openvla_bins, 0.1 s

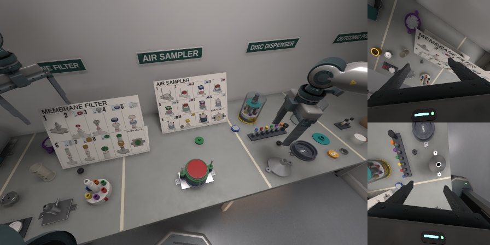R 400 38 595, 0 69 73, -9 72 -68, 102. L -520 -47 554, 1 69 73, 61 -58 54, 128. Base. Camera 676, 0 -69 -73

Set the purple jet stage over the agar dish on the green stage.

128 128 128 128 128 128 203 109 123 131 128 129 130 255 128 128 128
